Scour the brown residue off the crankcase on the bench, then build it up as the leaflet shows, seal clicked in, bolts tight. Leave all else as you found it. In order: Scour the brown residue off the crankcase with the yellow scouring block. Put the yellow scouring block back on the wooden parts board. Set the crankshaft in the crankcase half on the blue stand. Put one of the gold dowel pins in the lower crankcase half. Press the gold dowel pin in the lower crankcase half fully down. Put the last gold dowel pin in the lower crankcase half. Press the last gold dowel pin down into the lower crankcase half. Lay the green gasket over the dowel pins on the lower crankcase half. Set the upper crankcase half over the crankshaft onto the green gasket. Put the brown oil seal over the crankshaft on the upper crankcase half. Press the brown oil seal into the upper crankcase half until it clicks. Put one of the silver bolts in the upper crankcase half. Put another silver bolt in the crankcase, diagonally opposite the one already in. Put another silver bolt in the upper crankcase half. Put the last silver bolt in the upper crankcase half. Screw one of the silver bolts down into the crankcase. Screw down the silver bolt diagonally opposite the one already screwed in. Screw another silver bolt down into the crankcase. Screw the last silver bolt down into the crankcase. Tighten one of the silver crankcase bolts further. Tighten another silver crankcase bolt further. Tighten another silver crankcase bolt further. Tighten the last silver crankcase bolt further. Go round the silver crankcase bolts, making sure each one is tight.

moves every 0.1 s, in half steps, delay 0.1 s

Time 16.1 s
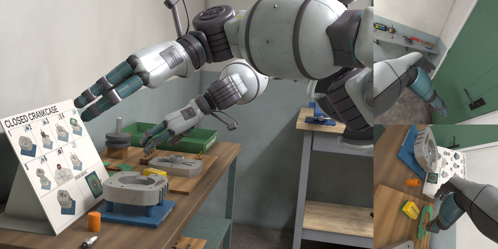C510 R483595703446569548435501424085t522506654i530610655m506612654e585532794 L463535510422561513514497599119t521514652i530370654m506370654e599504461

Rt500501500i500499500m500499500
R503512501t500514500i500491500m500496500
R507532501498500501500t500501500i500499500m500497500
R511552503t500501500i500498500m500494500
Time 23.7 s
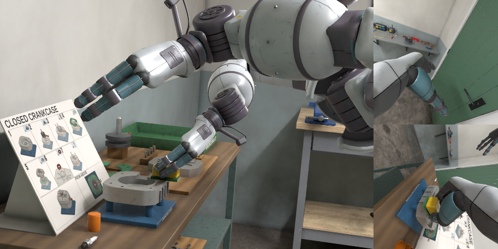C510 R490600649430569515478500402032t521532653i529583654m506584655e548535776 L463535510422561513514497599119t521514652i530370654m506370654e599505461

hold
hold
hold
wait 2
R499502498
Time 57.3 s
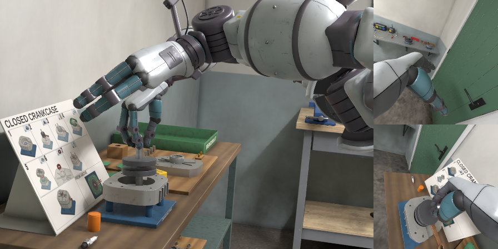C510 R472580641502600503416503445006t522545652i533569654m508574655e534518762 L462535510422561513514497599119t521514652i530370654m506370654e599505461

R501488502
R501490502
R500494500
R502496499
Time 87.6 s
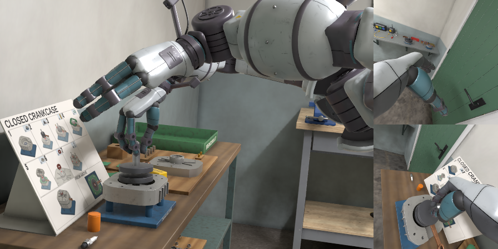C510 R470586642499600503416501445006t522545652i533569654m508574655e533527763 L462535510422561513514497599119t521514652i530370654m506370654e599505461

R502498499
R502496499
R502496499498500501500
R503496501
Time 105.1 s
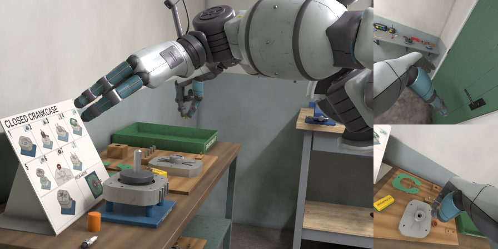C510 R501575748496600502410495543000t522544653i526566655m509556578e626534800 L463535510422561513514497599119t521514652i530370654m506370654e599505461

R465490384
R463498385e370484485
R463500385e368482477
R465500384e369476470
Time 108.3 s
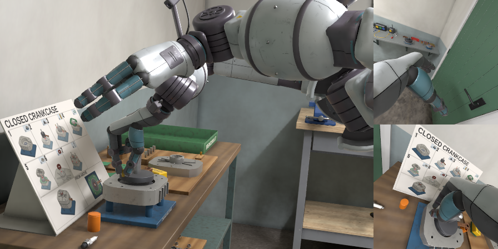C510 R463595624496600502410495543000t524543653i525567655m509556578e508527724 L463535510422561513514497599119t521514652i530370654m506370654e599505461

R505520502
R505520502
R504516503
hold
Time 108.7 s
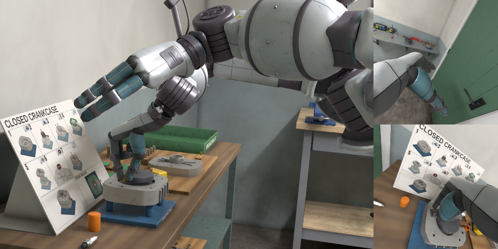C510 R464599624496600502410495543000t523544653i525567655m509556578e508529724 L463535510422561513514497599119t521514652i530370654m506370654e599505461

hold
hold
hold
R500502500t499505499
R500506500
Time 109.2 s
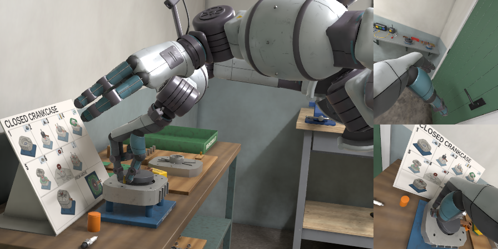C510 R464599624496600502410495543000t523544653i525567655m509556578e508530724 L463535510422561513514497599119t521514652i530370654m506370654e599505461

R500508500
R500508500
R500506500
R500508500
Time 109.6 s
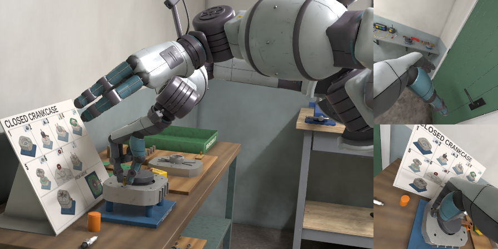C510 R464601624496600502410495543000t522543653i525567655m509556578e508531724 L463535510422561513514497599119t521514652i530370654m506370654e599505461

R500508500
R500508500
R500500500
Rt501508498i501492498
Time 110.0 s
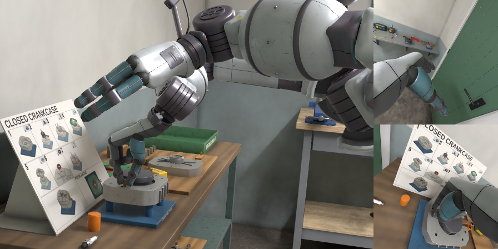C510 R464602624496600502410495543000t522543653i525567655m509556578e508532724 L463535510422561513514497599119t521514652i530370654m506370654e599505461

hold
hold
hold
hold
hold
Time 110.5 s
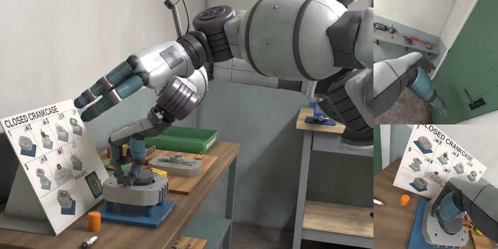C510 R464602624496600502410495543000t522543653i525567655m509556578e508532724 L463535510422561513514497599119t521514652i530370654m506370654e599505461

R497498499t500507498i501493498
R496494500
R492496502
R490498503t501507498
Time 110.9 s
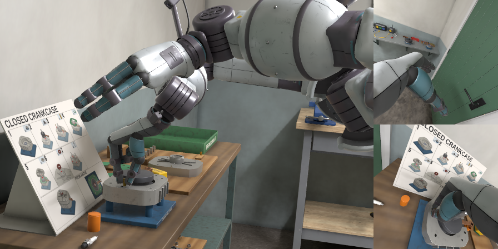C510 R463601624496600502410495543000t521543653i525567655m509556578e508531724 L463535510422561513514497599119t521514652i530370654m506370654e599505461

R492500502
hold
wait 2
R500502500
R499504503
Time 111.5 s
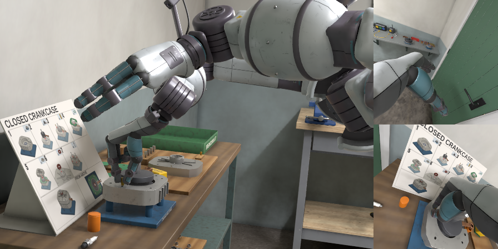C510 R462601625496600502410495543000t522543653i525567655m509556578e508531724 L463535510422561513514497599119t521514652i530370654m506370654e599505461

R499506503
R498506501
R500508500
R500500500t501508498i501492497
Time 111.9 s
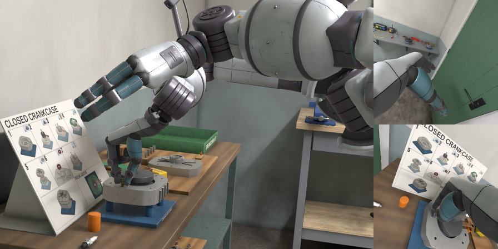C510 R462602625496600502410495543000t522543653i525567655m509556578e508532724 L463535510422561513514497599119t521514652i530370654m506370654e599505461

hold
hold
hold
hold
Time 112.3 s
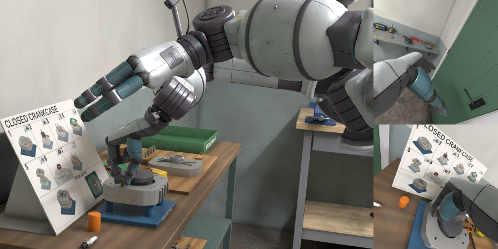C510 R462602625496600502410495543000t521544653i525567655m509556578e508532724 L463535510422561513514497599119t521514652i530370654m506370654e599505461

hold
R499496498t501507498i501493498
R498494497
R499494498
hold
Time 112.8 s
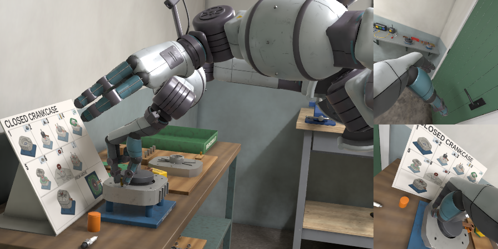C510 R462601625496600502410495543000t521544653i525567655m509556578e508532724 L463535510422561513514497599119t521514652i530370654m506370654e599505461

hold
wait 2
R499504498
R499506498
R499508498
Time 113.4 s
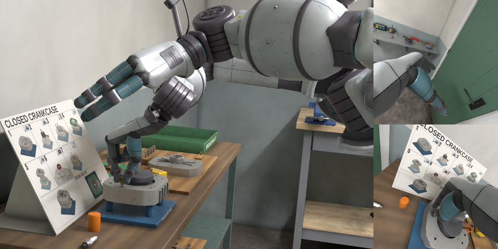C510 R462601625496600502410495543000t521544653i525567655m509556578e508532724 L463535510422561513514497599119t521514652i530370654m506370654e599505461

R500506500
R500506500
R500506500
R500500500
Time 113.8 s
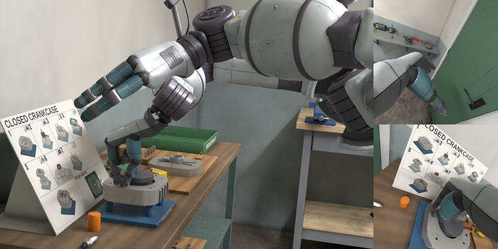C510 R462602624496600502410495543000t521544653i525567655m509556578e508533724 L463535510422561513514497599119t521514652i530370654m506370654e599505461

Rt501508498i501491497
hold
hold
hold
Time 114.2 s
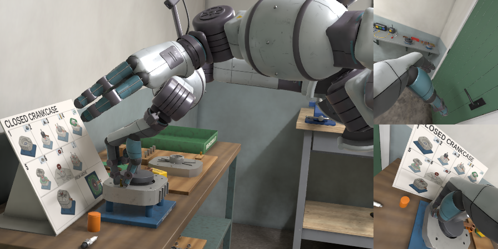C510 R462602624496600502410495543000t521544653i525567655m509556578e508533724 L463535510422561513514497599119t521514652i530370654m506370654e599505461

hold
Ri501492497
R500502500t502511497i502489496
R500504500i502488496
R500506500t502513496
R500508500t502514496i503486495
R501510502t502517495i503483494
R499512503t502519494i503480492
R498514501t503521492i503477490
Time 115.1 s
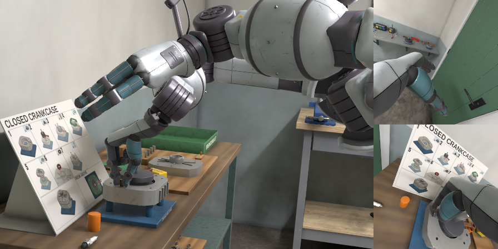C510 R462602624496600502410495543000t522545653i526566655m509556578e508533724 L463535510422561513514497599119t521514652i530370654m506370654e599505461

R498500501t504524490i505474488
Rt504525490i505474488
hold
hold
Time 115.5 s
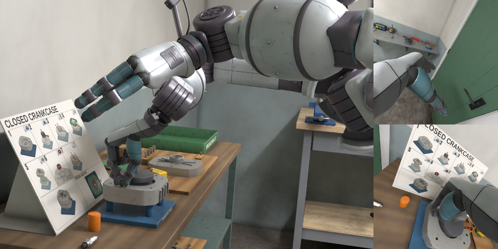C510 R462602625496600502410495543000t520545652i526565655m509556578e508533724 L463535510422561513514497599119t521514652i530370654m506370654e599505461

Rt506525491
hold
Rt504517494i503484493
Rt501504499i501496499
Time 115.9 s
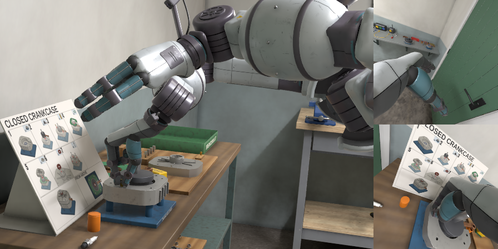C510 R462602624496600502410495543000t520545652i525565655m509556578e508533724 L463535510422561513514497599119t521514652i530370654m506370654e599505461

Rt499500500i500501500
Rt500499500
Rt500499500i499500500
Ri499500500
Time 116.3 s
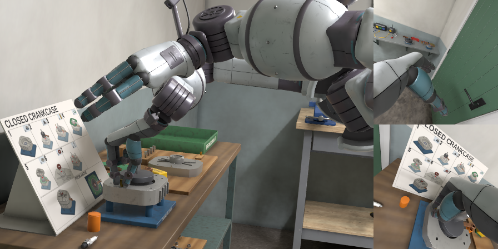C510 R462602624496600502410495543000t520543653i525567655m509556578e508533724 L463535510422561513514497599119t521514652i530370654m506370654e599505461

Rt500497499i499503499
Rt501494500i499509499m500499505
R500502500t502493500i499511498m500499507
Rt501496501i499507500m500498509
Rt501498501i500502501m500500504
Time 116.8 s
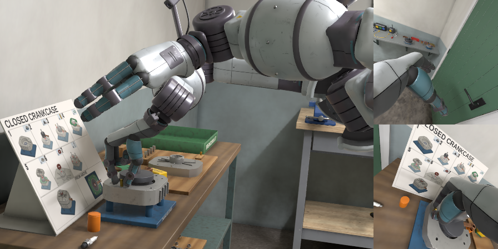C510 R462602625496600502410495543006t520538652i524574654m509555582e508533724 L463535510422561513514497599119t521514652i530370654m506370654e599505461

Ri500499501m500500503
Rm500500503
Rm500500503
Rm500500503
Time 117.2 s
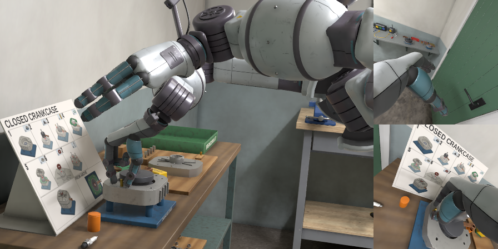C510 R462602625496600502410495543008t521537653i524576655m509555588e508533724 L463535510422561513514497599119t521514652i530370654m506370654e599505461

R500502500t501499501m500500503
R500498500
R500490500
R500484500
R500482500t500501499
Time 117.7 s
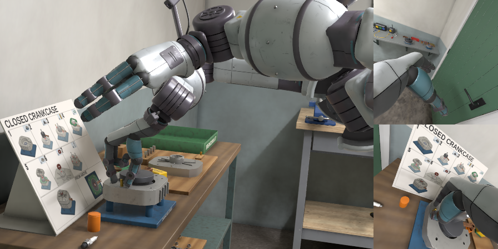C510 R462602625496600502410495543009t522537654i524576655m509555592e508533724 L463535510422561513514497599119t521514652i530370654m506370654e599505461

R504478503t500502499
R507472508t500503499
R509468511
R509470511e506480510
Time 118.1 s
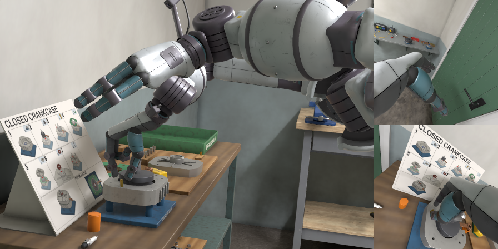C510 R462597625496600502410495543007t522538653i524576655m509555592e508531725 L463535510422561513514497599119t521514652i530370654m506370654e599505461

R507480508e505482509
hold
hold
hold
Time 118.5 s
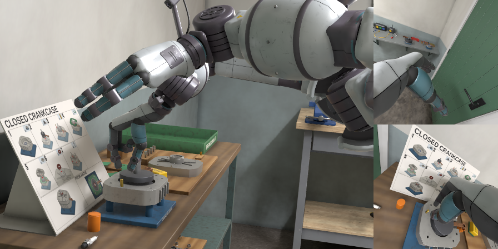C510 R464593627496600502410495543006t522539653i524576655m509555592e510528727 L463535510422561513514497599119t521514652i530370654m506370654e599505461

R500500500
R499502498
R494516494
R492528491
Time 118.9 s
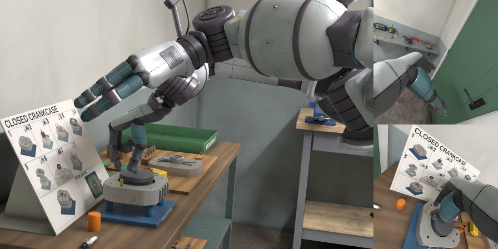C510 R463593627496600502410495543006t522539653i524576655m509555592e509528727 L463535510422561513514497599119t521514652i530370654m506370654e599505461

R493530492
R495522496
R497518499
R500516500
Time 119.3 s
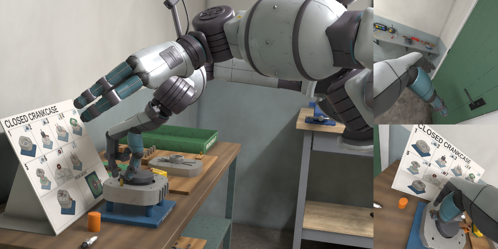C510 R462599625496600502410495543006t522539653i524576655m509555592e509531725 L463535510422561513514497599119t521514652i530370654m506370654e599505461

R500518500e499504498
R500516500
hold
hold
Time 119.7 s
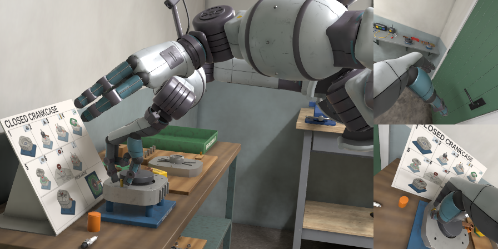C510 R462602625496600502410495543006t522539653i524576655m509555592e508533725 L463535510422561513514497599119t521514652i530370654m506370654e599505461

hold
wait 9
Rt499502500i500497500
Rt499503500i500495500
Rt500503500
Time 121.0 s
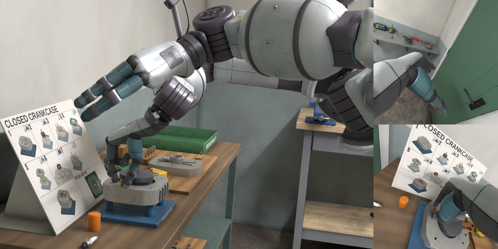C510 R462602625496600502410495543004t521540653i524575655m509555592e508533725 L463535510422561513514497599119t521514652i530370654m506370654e599505461

Rt500504500i500495500
Ri500495500
Rt500503500i501495500
Rt500499500i500495500
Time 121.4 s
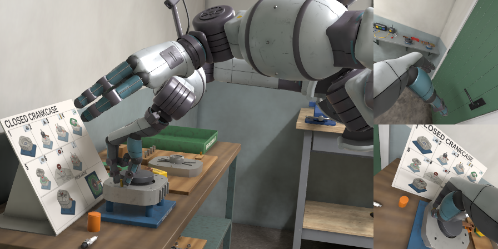C510 R462602625496600502410495543000t521543653i524570655m509555592e508533725 L463535510422561513514497599119t521514652i530370654m506370654e599505461

Rt501505499i501494498m500500499
R500502500t501512496i502488495m500500496
Rt502517494i503485493
Rm500500496
